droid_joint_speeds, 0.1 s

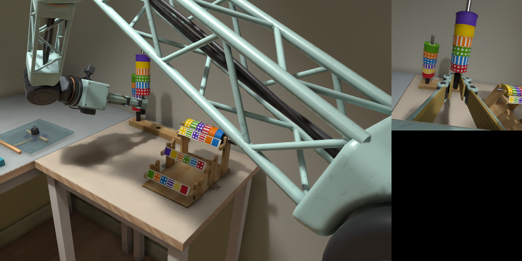R joints 15 66 79 -78 72 132, 845 -545 152, -22 -90 -36, -97 17 17, 17. Torso joints 182. Base. Camera 100 252 596, 48 -76 -44, -83 -56 7

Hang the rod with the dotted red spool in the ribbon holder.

[-0.12, -0.46, 0.52, 0.05, -0.42, -0.43, 1.00, 0.000, 0.000, 0.000, 0.00]
